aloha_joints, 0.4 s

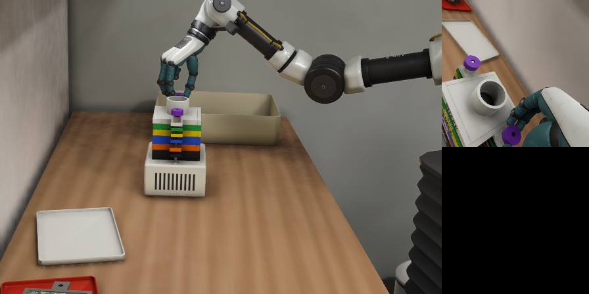R joints 69 30 60 37 -95 -30, 640 -448 209, 0 -1 -100, 94 34 0, 23, tips 15 27 124, 24 66 126, 6 66 126, -10 40 66, -21 39 60. Torso joints 297. Base. Camera 948 1263 623, -23 -93 -30, -97 22 5
[1.202, 0.517, 1.042, 0.639, -1.656, -0.526, 0.24, 0.015, 0.027, 0.124, 0.024, 0.066, 0.126, 0.006, 0.066, 0.126, -0.010, 0.040, 0.066, -0.021, 0.039, 0.060, 0.297, 0.000, 0.000, 0.000]

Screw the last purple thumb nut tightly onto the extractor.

[1.083, 0.401, 1.242, 0.152, -1.633, 0.141, 0.06, 0.017, 0.043, 0.120, 0.023, 0.056, 0.123, 0.006, 0.056, 0.122, -0.010, 0.040, 0.063, -0.021, 0.039, 0.057, 0.297, 0.000, 0.000, 0.000]
